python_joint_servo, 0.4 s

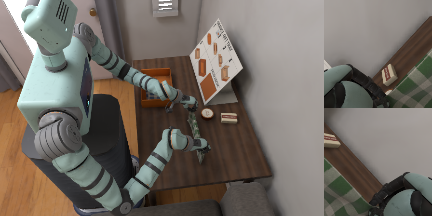R joints 28 29 -37 106 25 -82 73, 520 -135 114, 23 1 -97, 97 4 23, 0, tips 12 38 102, 18 48 104, 3 46 104. L joints 28 18 -38 103 18 -91 78, 511 86 114, 23 1 -97, -97 -4 -23, 0, tips 16 -38 103, 16 -49 106, 3 -43 103. Torso joints 296. Base. Camera 315 -612 1063, 4 61 -79, 100 -8 -1
right.servo_j([0.491, 0.502, -0.640, 1.842, 0.432, -1.431, 1.272])
right.gripper.move(0.000)
right.move_thumb(0.012, 0.038, 0.102)
right.move_index(0.018, 0.048, 0.104)
right.move_middle(0.003, 0.046, 0.104)
left.servo_j([0.494, 0.308, -0.655, 1.799, 0.307, -1.584, 1.366])
left.gripper.move(0.000)
left.move_thumb(0.016, -0.038, 0.103)
left.move_index(0.016, -0.049, 0.106)
left.move_middle(0.003, -0.043, 0.103)
torso.move(0.296)
base.move(0.000, 0.000, 0.000)

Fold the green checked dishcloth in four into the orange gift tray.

right.servo_j([0.354, 0.524, -0.694, 1.951, 0.293, -1.405, 1.329])
right.move_thumb(0.017, 0.061, 0.089)
right.move_index(0.017, 0.030, 0.096)
right.move_middle(0.004, 0.039, 0.100)
left.servo_j([0.363, 0.332, -0.732, 1.903, 0.181, -1.568, 1.425])
left.move_thumb(0.017, -0.063, 0.088)
left.move_index(0.017, -0.028, 0.095)
left.move_middle(0.004, -0.038, 0.100)
